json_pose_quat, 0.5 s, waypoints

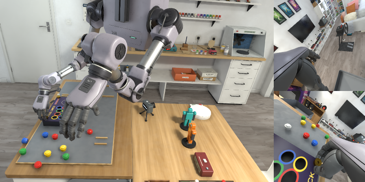R 368 -366 951, -1 0 -100, 84 54 -1, 18, tips 14 31 124, 22 64 125, 5 62 125, -12 43 56, -28 40 51. L 590 255 1362, 0 0 -100, -100 0 0, 96, tips 15 12 123, 26 -105 124, 5 -106 125, -16 -106 122, -40 -102 103. Base. Camera 882 625 1723, -73 -48 -48, -58 81 7
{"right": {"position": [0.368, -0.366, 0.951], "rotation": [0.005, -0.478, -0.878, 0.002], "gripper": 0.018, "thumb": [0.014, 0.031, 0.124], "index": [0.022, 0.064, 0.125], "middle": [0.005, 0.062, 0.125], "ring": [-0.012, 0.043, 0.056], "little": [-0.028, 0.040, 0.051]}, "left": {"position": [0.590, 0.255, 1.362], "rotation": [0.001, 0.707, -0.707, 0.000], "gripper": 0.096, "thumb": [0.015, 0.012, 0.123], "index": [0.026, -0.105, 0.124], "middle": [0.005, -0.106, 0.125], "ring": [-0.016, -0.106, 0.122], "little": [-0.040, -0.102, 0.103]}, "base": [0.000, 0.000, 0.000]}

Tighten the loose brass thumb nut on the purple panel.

{"right": {"position": [0.369, -0.364, 0.951], "rotation": [0.002, -0.850, -0.527, 0.001], "gripper": 0.002, "thumb": [0.018, 0.047, 0.119], "index": [0.021, 0.053, 0.122], "middle": [0.005, 0.056, 0.123], "ring": [-0.012, 0.042, 0.056], "little": [-0.027, 0.040, 0.051]}, "left": {"position": [0.589, 0.256, 1.362], "rotation": [0.000, 0.707, -0.707, 0.000]}}
